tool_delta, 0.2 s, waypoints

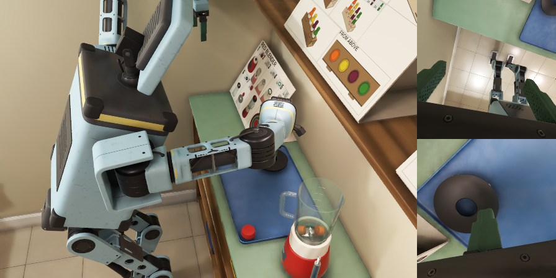R 232 1013 1089, 0 100 0, -25 0 -97, 0. L -44 637 1331, 0 100 0, 28 0 -96, 110. Base. Camera 1889, -1 65 76, 100 1 0

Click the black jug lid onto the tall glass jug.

R497474531500501500501 L500500500 B500500500
